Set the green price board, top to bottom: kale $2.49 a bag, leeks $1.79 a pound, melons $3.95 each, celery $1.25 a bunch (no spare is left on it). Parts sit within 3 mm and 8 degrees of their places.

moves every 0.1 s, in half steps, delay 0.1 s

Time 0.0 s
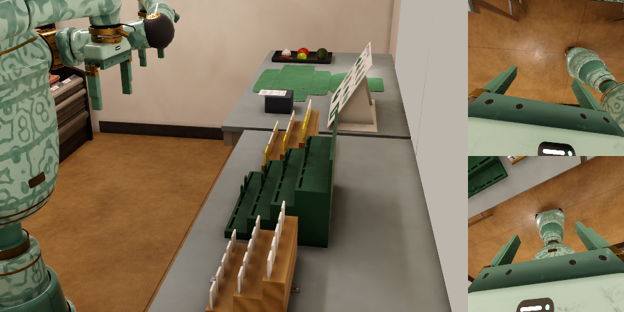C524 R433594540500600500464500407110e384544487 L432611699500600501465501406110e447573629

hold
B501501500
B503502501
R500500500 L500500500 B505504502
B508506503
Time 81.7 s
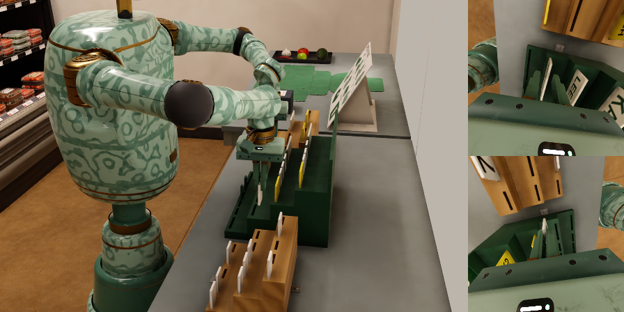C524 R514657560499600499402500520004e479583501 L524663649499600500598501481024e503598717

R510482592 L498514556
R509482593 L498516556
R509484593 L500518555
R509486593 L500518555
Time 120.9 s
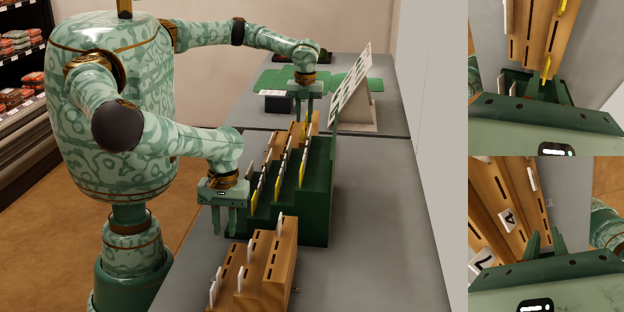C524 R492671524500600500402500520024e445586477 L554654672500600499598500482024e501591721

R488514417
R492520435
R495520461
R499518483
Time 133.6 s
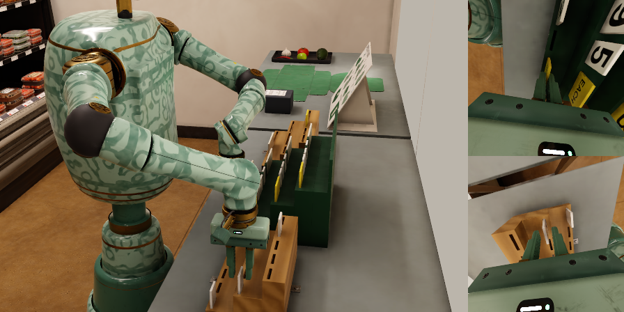C524 R501673487500600500402500520024e437586475 L496682577499600500598501482004e511616647

R498502501500500500476 L498514501
L498510501
L500506500
hold
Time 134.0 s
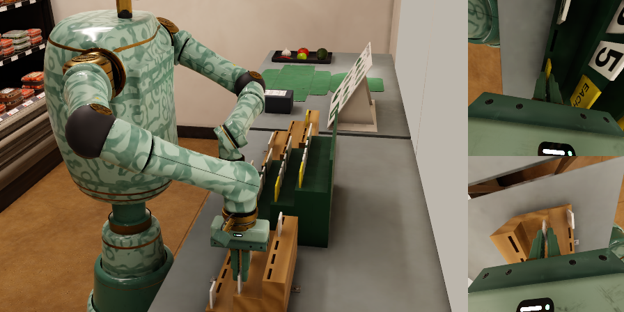C524 R501674487500600500402500520004e437587475 L496685576499600500598501481004e510618646

L498500501
hold
hold
hold
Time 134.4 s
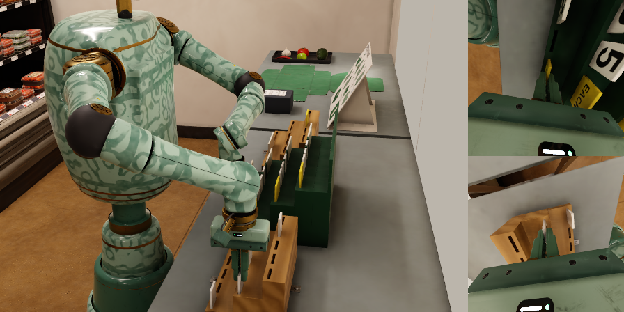C524 R501674487500600500402500520004e437587475 L496685576499600500598501481004e510618646

hold
R500496500 L500498500500500500520
R500490500
R498480501 L500494500
R499472503 L499486503
R500460509 L498474505
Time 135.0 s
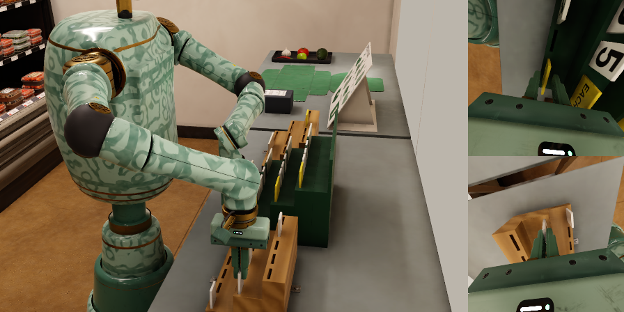C524 R501672487500600500402500520004e437586475 L496685576499600500598501481024e510618646

R499450521 L502462513
R499448545e500478500 L506454531
R500456571e515478504 L508450549
R499468591 L510456564
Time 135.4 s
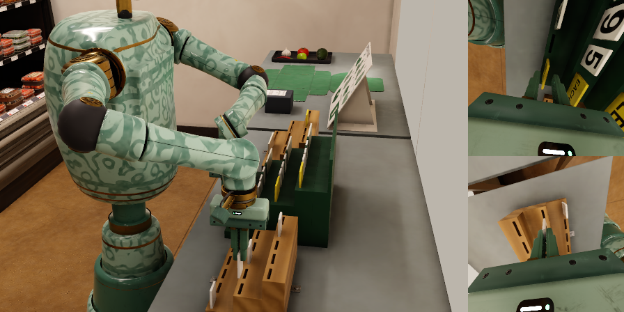C524 R501662492500600500402500520004e435583474 L497677579499600500598501481024e513613650

R499478600 L511462570
R498486605 L512468572502502499500
R498494605 L513472574
R499496606 L512474576
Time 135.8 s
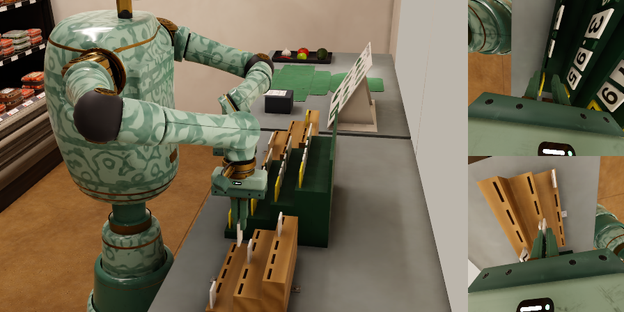C524 R501657513500600499402500520004e443580477 L499668594499600500598501481024e517608664

R498498607 L512476576500500500510
R498498607e571496537 L512476576
R499498606e574496545 L511478575503500501509e492484577
R498498605 L513478574
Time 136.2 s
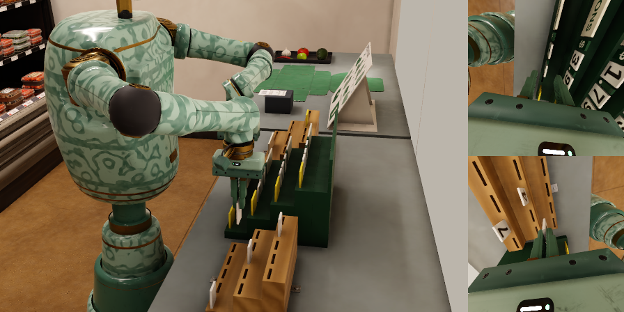C524 R501657536499600499402499520004e457580483 L502663610500600499598500481034e518603681

R498500605 L513478575502500499510
R499498606 L513476575
R497502605 L511478575500500500509
R498510605 L511478575
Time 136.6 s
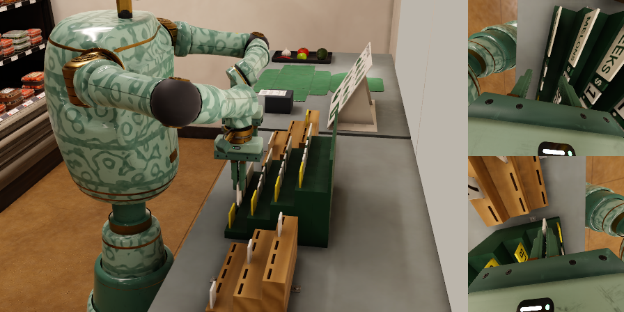C524 R501657559499600499402499520004e474581496 L505658626500600500598500480053e514598698

R499522602 L511478575503500501510
R500540593 L512478576
R499556582 L511478575500500500509
R498568561 L513476574500500500500
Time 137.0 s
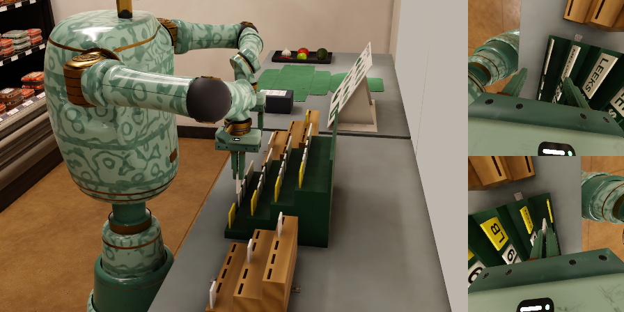C524 R501662581499600499402499520004e487586514 L507653643500600500598500480072e506593715

R499572536 L511476575503500501510
R501560515 L511478575
R500544504 L511478575502500499509
R500526500 L513476574
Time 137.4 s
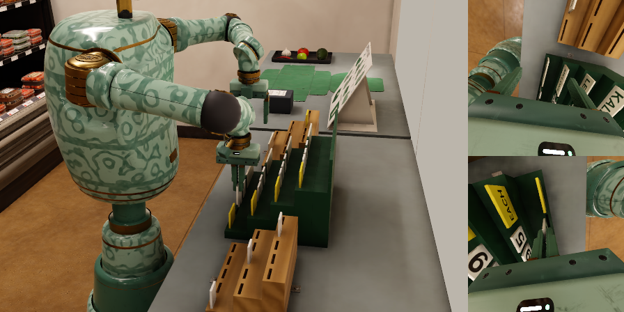C524 R501676590499600499402499520004e491596524 L510648659500600500598500480091e493588729

R500514500 L512478572500500500510
L510480564
L506486550
L505496529503500501500
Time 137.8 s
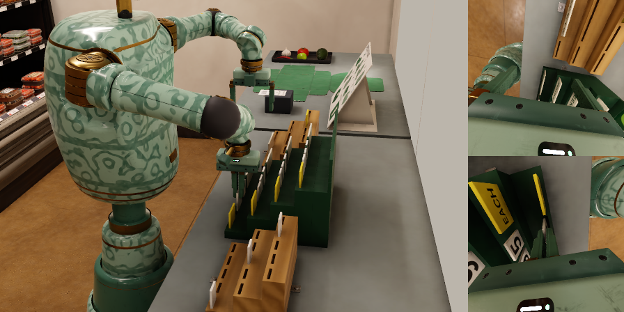C524 R501680590500600499402500520004e491599524 L512644674500600499598499480110e479586739

L503506512
L501508502
hold
hold
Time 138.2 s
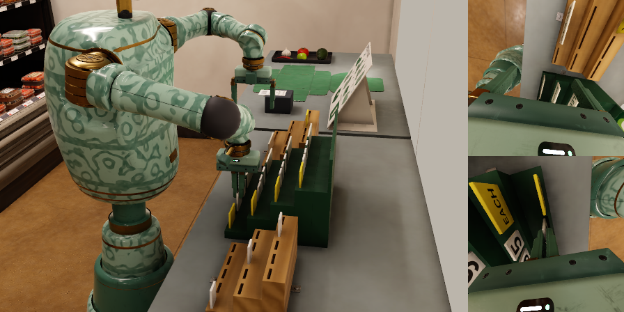C524 R501680590500600499402500520004e491599524 L513644678500600500598500480110e476586740

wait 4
L499498498
hold
hold
hold
R494502501
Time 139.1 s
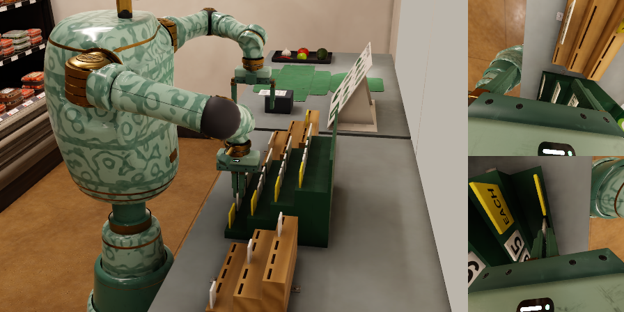C524 R501680590500600499402500520004e491599524 L513644678500600500598500480110e476586740

R489504501
R492508502
R498510501
R500510500
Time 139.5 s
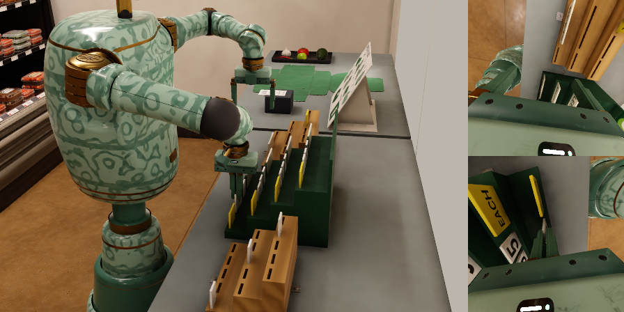C524 R500681590500600499402500520004e490600525 L513644678500600500598500480110e476586740

R500512500
R498514501
R500514500
R500510500
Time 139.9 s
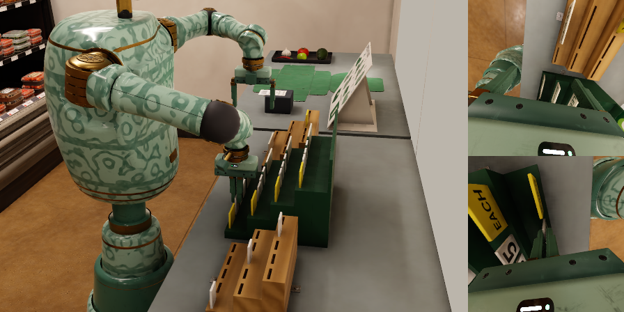C524 R500684591500600499402500520004e490601525 L513644678500600500598500480110e476586740

R500506500
hold
hold
R499500498500500500520
hold
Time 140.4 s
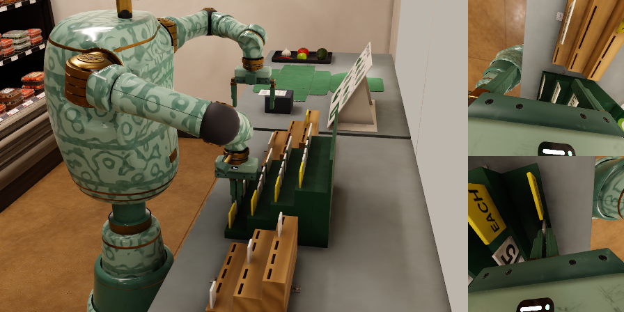C524 R500685590500600499402500520004e490602525 L513644678500600500598500480110e476586740

R498498501
R498498501
hold
R500494500
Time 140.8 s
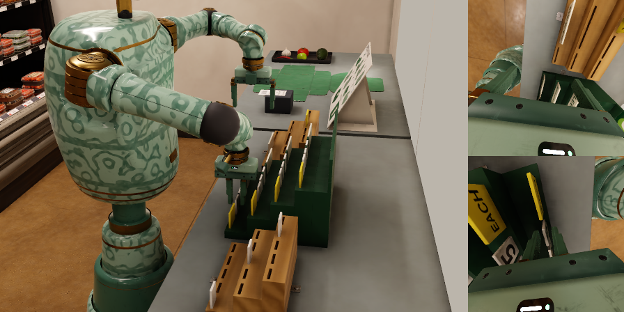C524 R500685590499600499402500520024e490602525 L513644678500600500598500480110e476586740

R499488498
R497474495
R496462486
R490448474
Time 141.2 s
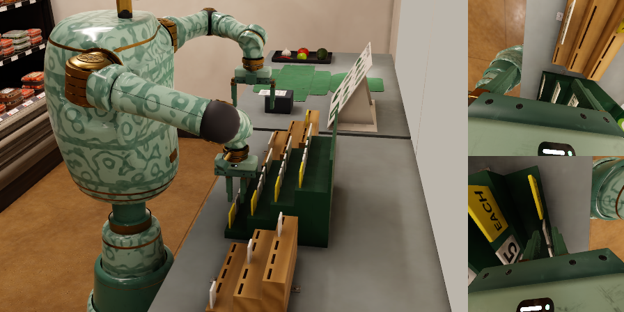C524 R499683590500600499402500520024e490600524 L513644678500600500598500480110e476586740

R485440458
R481436451500500500500
R482436449
R482438447500500500500
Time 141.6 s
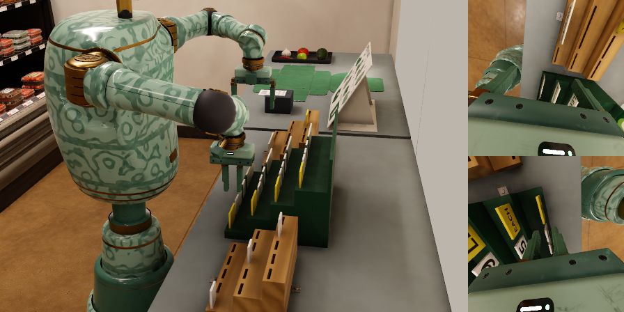C524 R497670582500600500402500520024e487591515 L513644678500600500598500480110e476586740

R479440446
R479440446
R482440447500500500540
R483448455500500500540
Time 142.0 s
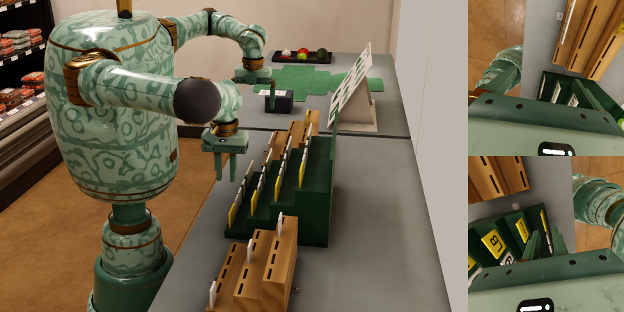C524 R492657571500600500402500520024e480582503 L513644678500600500598500480110e476586740

R487462464498500501540
R492484479498500501540
R497500493498500501532
hold
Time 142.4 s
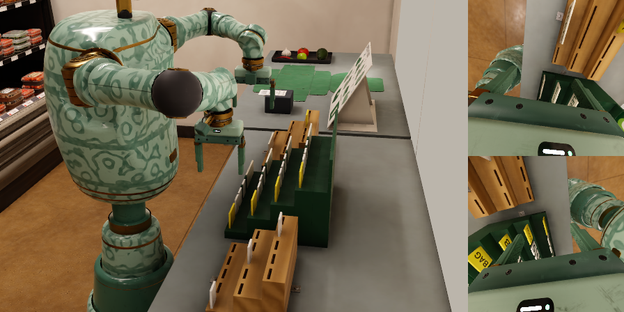C524 R490649563500600500402500520104e473576495 L513644678500600500598500480110e476586740

R500502500
hold
hold
hold
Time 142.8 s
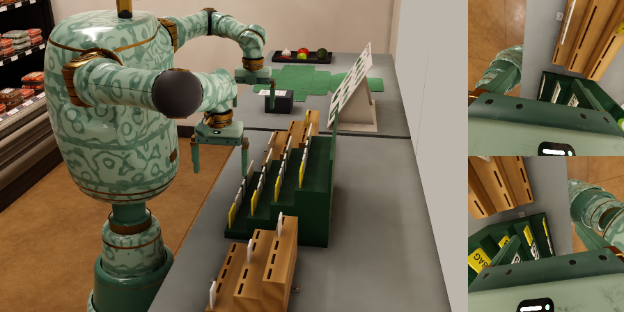C524 R490649563500600500402500520110e473576495 L513644678500600500598500480110e476586740

hold
hold
hold
hold
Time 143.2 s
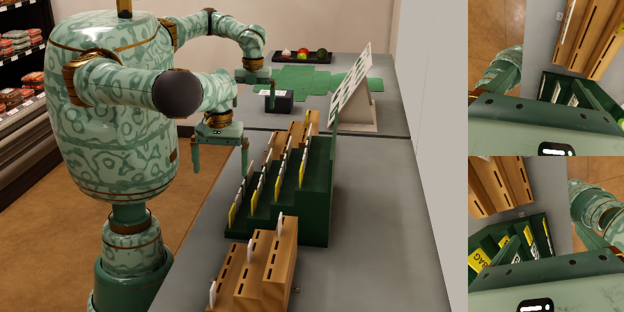C524 R490649563500600500402500520110e473576495 L513644678500600500598500480110e476586740

hold
hold
hold
hold
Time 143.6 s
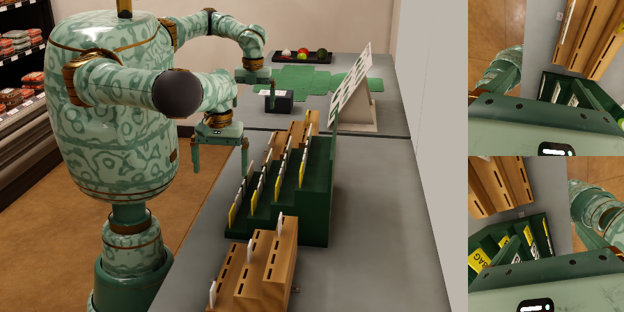C524 R490649563500600500402500520110e473576495 L513644678500600500598500480110e476586740

done
